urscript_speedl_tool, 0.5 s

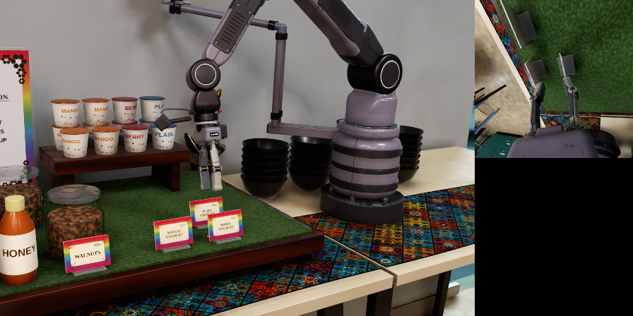R -37 302 997, 11 97 -21, -51 24 83, 34. Camera 1203, 1 25 97, 100 -4 0

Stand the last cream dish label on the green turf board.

speedl(in_tool([-0.001, 0.017, -0.004, 0.00, 0.00, 0.00]), a=5)
rq_move(161)
